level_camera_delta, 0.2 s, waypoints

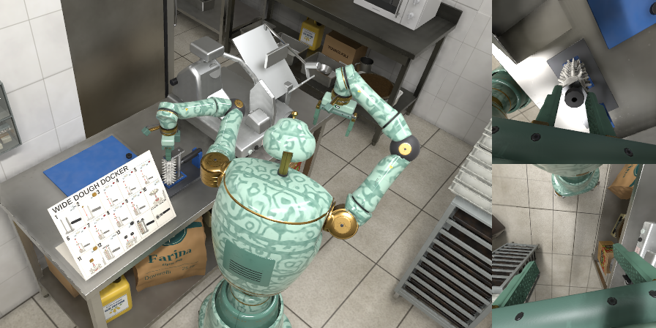R 417 1039 1256, 0 100 0, -91 0 41, 110. L -170 1306 1328, 0 100 0, -8 0 100, 36. Base. Camera 1498, 8 71 70, 99 -11 0

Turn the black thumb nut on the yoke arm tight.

L500499501500473500500 B500500500
